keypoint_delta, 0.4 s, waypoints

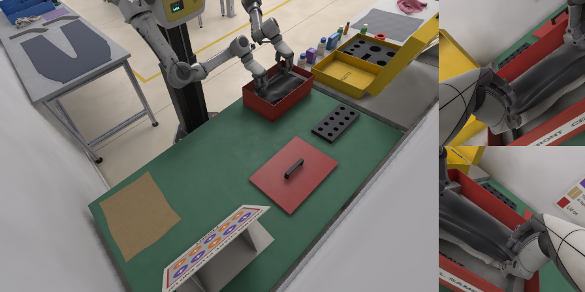R 130 791 988, 7 99 -8, 65 -10 -75, 26, tips 15 29 135, 25 72 135, 7 72 136, -11 44 71. L 273 796 1123, 7 100 -7, -65 10 75, 26, tips 15 -30 134, 26 -72 135, 7 -71 135, -11 -43 71. Base. Camera 1727, -9 79 61, 99 11 0

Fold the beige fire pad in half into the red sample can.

R499495502496500503501499496t500499499i500500500m500500499r500500500 L500494501495500504501500497t500500500i500499500m500499500r500500500 B500500500
